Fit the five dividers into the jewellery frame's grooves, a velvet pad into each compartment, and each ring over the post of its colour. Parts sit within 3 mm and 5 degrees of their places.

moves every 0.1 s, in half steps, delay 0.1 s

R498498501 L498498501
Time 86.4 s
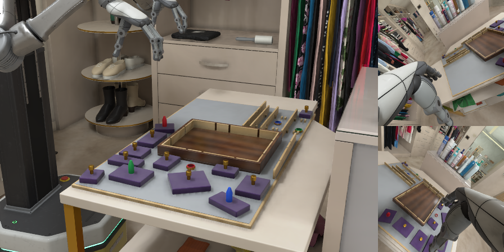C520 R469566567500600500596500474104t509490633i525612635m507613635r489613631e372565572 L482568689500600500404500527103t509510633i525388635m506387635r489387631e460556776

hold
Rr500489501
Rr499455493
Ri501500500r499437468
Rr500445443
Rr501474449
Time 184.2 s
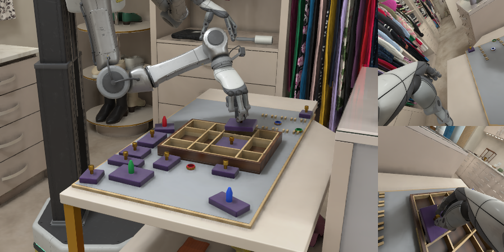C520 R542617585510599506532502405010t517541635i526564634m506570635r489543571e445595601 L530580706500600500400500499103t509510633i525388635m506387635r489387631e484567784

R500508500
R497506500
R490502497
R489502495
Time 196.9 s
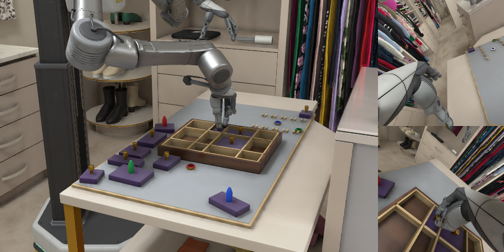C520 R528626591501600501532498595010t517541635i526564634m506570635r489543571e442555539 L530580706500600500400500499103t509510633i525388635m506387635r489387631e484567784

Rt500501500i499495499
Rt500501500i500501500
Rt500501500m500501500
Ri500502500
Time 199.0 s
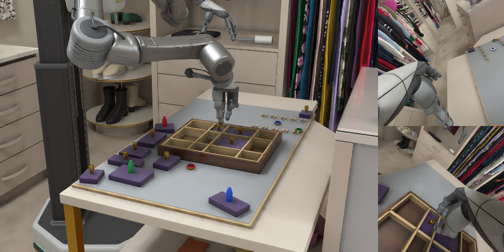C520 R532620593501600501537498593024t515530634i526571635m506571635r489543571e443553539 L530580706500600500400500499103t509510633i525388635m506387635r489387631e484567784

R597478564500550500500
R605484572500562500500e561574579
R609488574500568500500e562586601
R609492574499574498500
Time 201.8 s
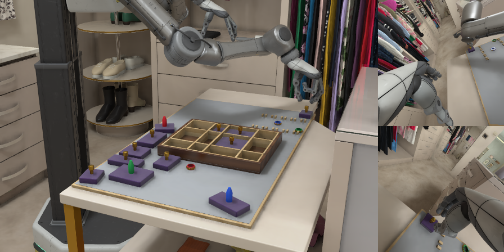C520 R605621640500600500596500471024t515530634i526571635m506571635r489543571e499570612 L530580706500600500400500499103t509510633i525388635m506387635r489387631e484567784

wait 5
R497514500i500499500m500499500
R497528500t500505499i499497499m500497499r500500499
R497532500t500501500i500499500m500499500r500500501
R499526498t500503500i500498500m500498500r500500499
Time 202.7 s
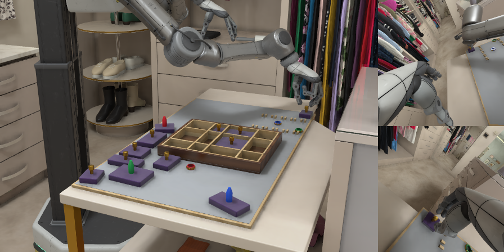C520 R605625640500600500596500470020t516532634i525569635m506569635r489543571e499571613 L530580706500600500400500499103t509510633i525388635m506387635r489387631e484567784

R499516498t500499501i500501501m500501501r500500501
Rm500501500
R497498500i500501500
Rt500499500
Rt501508500i500496500
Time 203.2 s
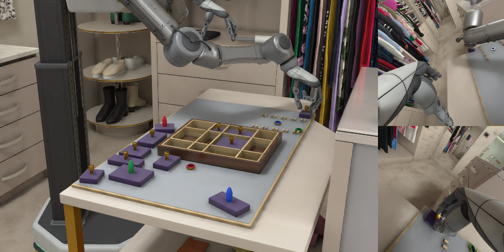C520 R605628640500600500596500471022t515532635i525570636m506570635r489543572e499571614 L530580706500600500400500499103t509510633i525388635m506387635r489387631e484567784

Rt501507500i500492498
Rt501507500
Rt501505499i499492497
Rt501508499i498492497
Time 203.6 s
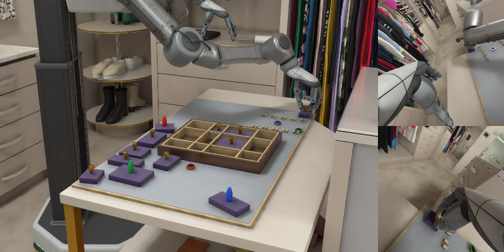C520 R605628640500600500596500470013t516538635i526564634m507570635r489543572e498571614 L530580706500600500400500499103t509510633i525388635m506387635r489387631e484567784

Rt502511498
Rt502512497
Rt503515496
hold
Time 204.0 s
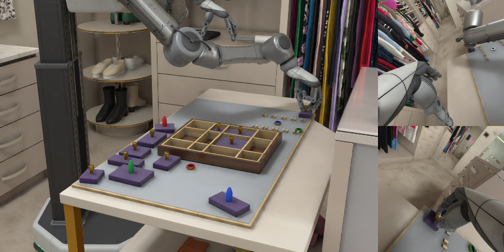C520 R605628640500600500596500471010t517540635i525564634m507570635r489543572e498571614 L530580706500600500400500499103t509510633i525388635m506387635r489387631e484567784

hold
R495476496
R489454491
R470442472500502500500
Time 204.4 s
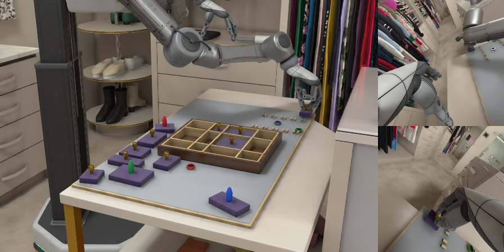C520 R605625640500600500596500471009t517542635i525565635m507570635r489543572e498571613 L530580706500600500400500499103t509510633i525388635m506387635r489387631e484567784

R449442453501502502500
R428452433
R413462419504500502500e435530416
R403474412505500504500
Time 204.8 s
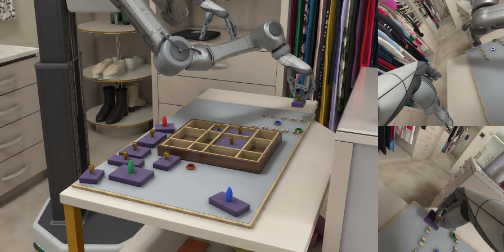C520 R593614630500600501595500470009t517542635i525565635m507570635r489543572e491576602 L530580706500600500400500499103t509510633i525388635m506387635r489387631e484567784

R401480409505500504500
R401486409505500504500
R402490407505502504500
R401494409503502505500
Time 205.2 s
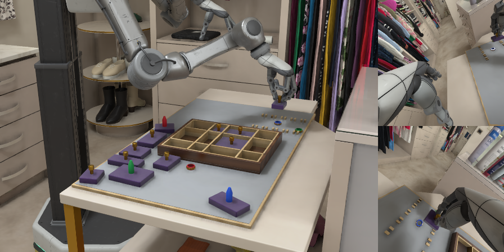C520 R573610611499600505595502470009t517542635i525565635m507570635r489543572e473581585 L530580706500600500400500499103t509510633i525388635m506387635r489387631e484567784

R401498409503502505500e406496427
R401500409506500505500
R402500407506500505500
R401500409505502504500
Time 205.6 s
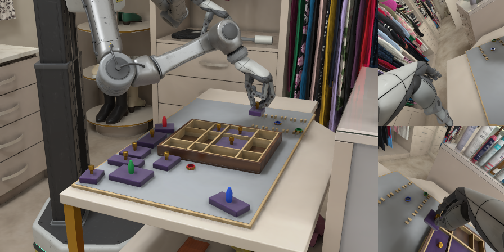C520 R553610592497600509595506469009t517542635i525565635m507570635r489543572e452582570 L530580706500600500400500499103t509510633i525388635m506387635r489387631e484567784

R403502412505502504500
R403504412505502504500
R403504412505500504500
R402506410504500502500
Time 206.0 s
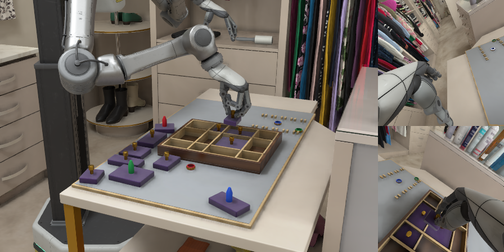C520 R533611573495599513594509468009t517542635i525565635m506570635r489543572e429577559 L530580706500600500400500499103t509510633i525388635m506387635r489387631e484567784

R406508412504500502500
R417514424
R432516438501502502500
R454520459
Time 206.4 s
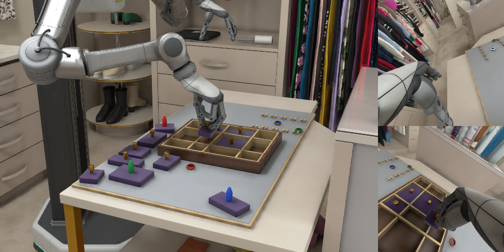C520 R515613556494599516594511469009t517542635i525565635m506570635r489543572e407568552 L530580706500600500400500499103t509510633i525388635m506387635r489387631e484567784

R476520480
R489516495
R494508499
hold
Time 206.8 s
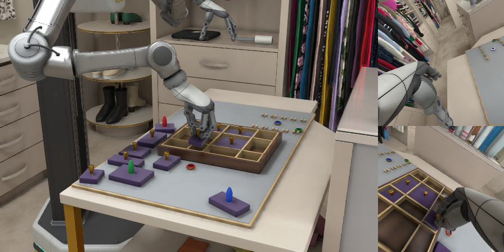C520 R510617552494599516594511468009t517542635i525565635m506570635r489543572e401565552 L530580706500600500400500499103t509510633i525388635m506387635r489387631e484567784

hold
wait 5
R498496504
hold
hold
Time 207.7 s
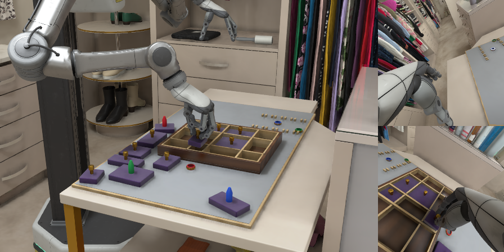C520 R510617552494599516594511468009t517542635i525565635m506570635r489543572e401566553 L530580706500600500400500499103t509510633i525388635m506387635r489387631e484567784

hold
R500500503500498500500
R500502503500494500500
R500504503500492500500
R500506503
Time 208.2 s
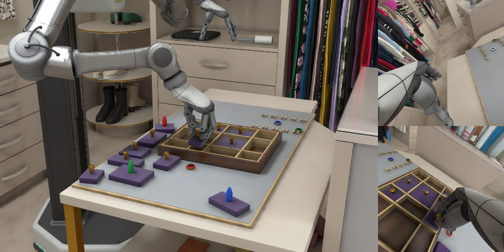C520 R510618552493599515595511471009t517542635i525565635m506570635r489543572e401565552 L530580706500600500400500499103t509510633i525388635m506387635r489387631e484567784

R500506500
R501502494
R503500493499500498500
R500502500492500496500
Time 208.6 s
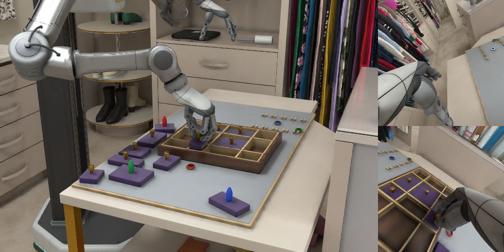C520 R510619552493599515595511472009t517542635i525565635m506570635r489543572e401565552 L530580706500600500400500499103t509510633i525388635m506387635r489387631e484567784

R496506508485500493500
R494506512483500493500
R494506512485500493500
R494508509487500495500
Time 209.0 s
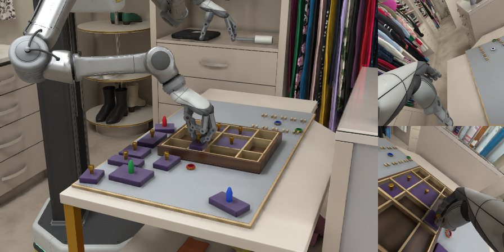C520 R510621552497600506596504471009t517542635i525565635m506570635r489543572e399568555 L530580706500600500400500499103t509510633i525388635m506387635r489387631e484567784

R494510509489500495500
R496510505493500497500
R497510502
R498508501
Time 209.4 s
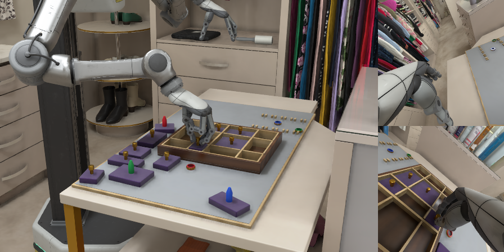C520 R510623553500600500596500471009t517542635i525565635m506570635r489543572e397571560 L530580706500600500400500499103t509510633i525388635m506387635r489387631e484567784

R498510501
R498510501
R498510501
hold
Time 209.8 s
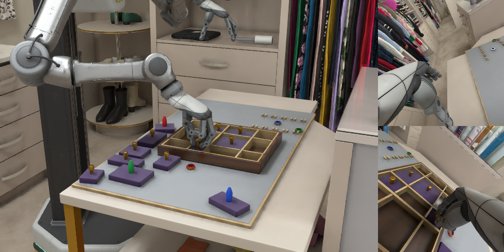C520 R510625553499600500596500471009t517542635i525565635m506570635r489543572e398572561 L530580706500600500400500499103t509510633i525388635m506387635r489387631e484567784

hold
hold
Rt500500499i499495498
Rt500500499i500499500
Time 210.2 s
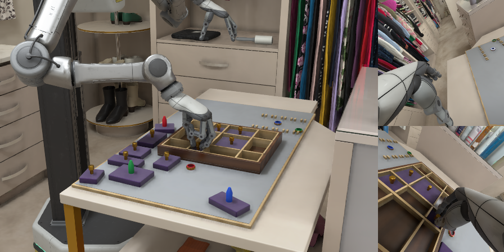C520 R510626553500600500596500471009t517542635i525565635m506570635r489543572e398572561 L530580706500600500400500499103t509510633i525388635m506387635r489387631e484567784

Rt500499500i500501500m500501500
hold
Ri500501500m500502500
Rt500499500i500501500m500502500
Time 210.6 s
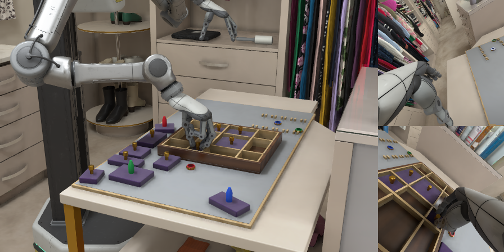C520 R510626553500600500596500471013t517540635i526567635m507571635r489543572e398572561 L530580706500600500400500499103t509510633i525388635m506387635r489387631e484567784

Rt499496500i500505500m500505500
Rt499492499i500508500m500505500
Rt499491499i500506500m500503500
Rt498490499
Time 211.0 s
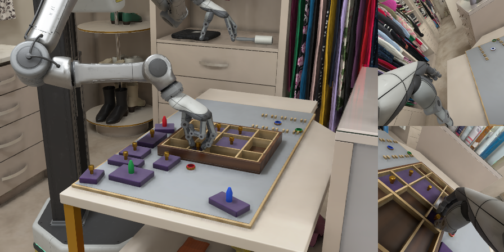C520 R510626553500600500596500471021t516537634i526573635m507576635r489543572e398572561 L530580706500600500400500499103t509510633i525388635m506387635r489387631e484567784

Rt498491500i500499500m500499500
Rt499494500m500498500
Rt500500501i500497500m500498500
Rm500497500
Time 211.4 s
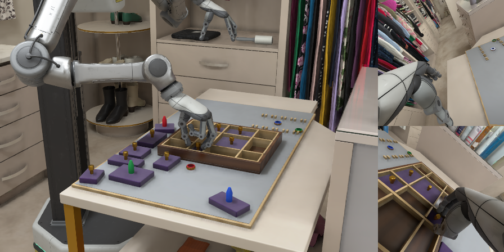C520 R510626553500600500596500471030t515528634i526573635m507575635r489543572e398572561 L530580706500600500400500499103t509510633i525388635m506387635r489387631e484567784

Rt500503500
R501498502i500499501m500497500
R501490502
R498472501
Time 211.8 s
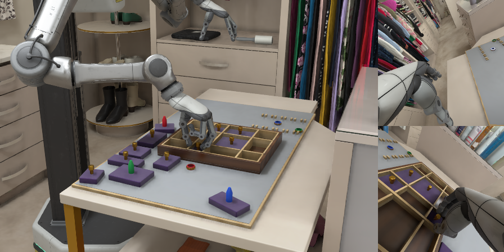C520 R510626553500600500596500471025t515530634i526571635m507572635r489543572e398572561 L530580706500600500400500499103t509510633i525388635m506387635r489387631e484567784

R489460495499510498500
R472460485499524498500
R458470478500542500500
R450480474500558500500
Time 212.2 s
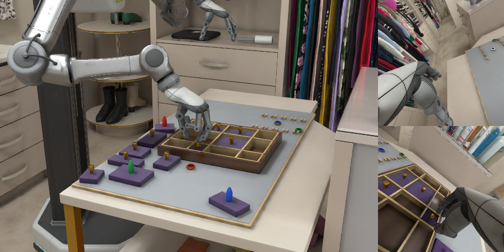C520 R506619551500600500592500460024t515530634i526571636m507571635r489543572e396572562 L530580706500600500400500499103t509510633i525388635m506387635r489387631e484567784

R446492472500566500500
R446498472500568500500e498542570
R447500474498566501500e507538561
R450504474498558501500
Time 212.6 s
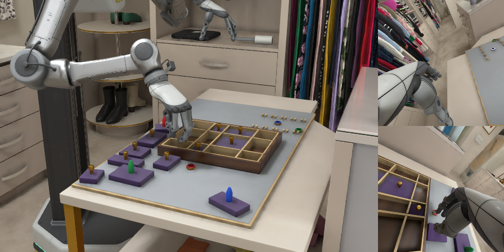C520 R496617545501600500564500423024t515530634i526571636m507571635r489543572e393580576 L530580706500600500400500499103t509510633i525388635m506387635r489387631e484567784

R461508479498544501500
R474512487500526503500
R485512493500512503500
R492508496500506500500
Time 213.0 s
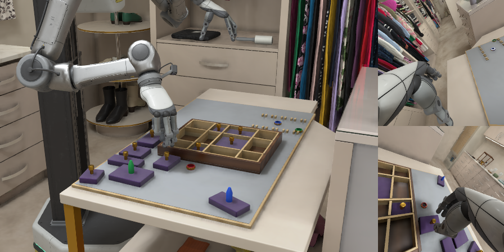C520 R489619541500600500541500409024t515530634i526571636m507571635r489543572e393585585 L530580706500600500400500499103t509510633i525388635m506387635r489387631e484567784

R496504498
hold
hold
hold
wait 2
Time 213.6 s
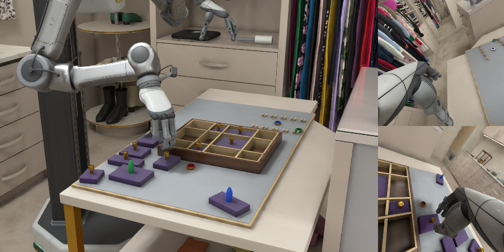C520 R488620541500600500540500408024t515530634i526571636m507571635r489543572e393585586 L530580706500600500400500499103t509510633i525388635m506387635r489387631e484567784

R498512501t500499500i500499499
R498528501t500504499i500496499m500498499r500500499
R497534502t500500501i500499500m500499500
R497528502t500502500i500499500m500499500
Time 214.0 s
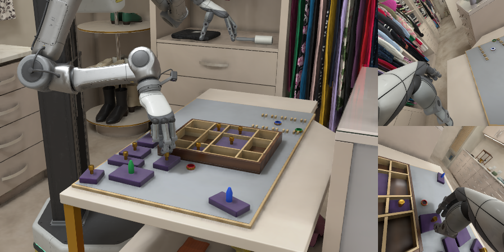C520 R488624541500600500540500408021t516532634i526569635m506570635r489543571e393585587 L530580706500600500400500499103t509510633i525388635m506387635r489387631e484567784

R498516501t500508498i499496499m500496499r500500498
Rt500501500i500501500m500500501r500500501
Rt500498500r500500501
Rt499495501m500502501
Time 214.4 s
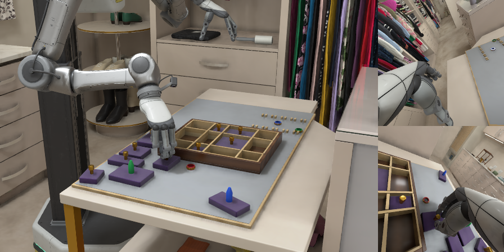C520 R488628541500600500540500408016t516535633i525568635m507568635r489543571e393586588 L530580706500600500400500499103t509510633i525388635m506387635r489387631e484567784

hold
hold
R497498500
R499498498
hold
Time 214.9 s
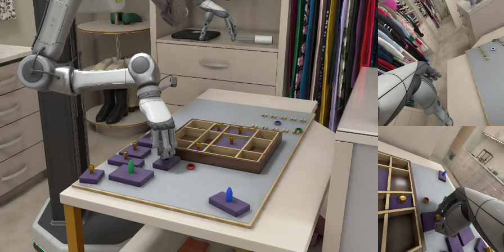C520 R488628541500600500540500408022t515531634i526570635m507569636r489543571e393586588 L530580706500600500400500499103t509510633i525388635m506387635r489387631e484567784

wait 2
Rt501505501i500495499
Ri500492498
Rt501506501
Rt501508500i499493498
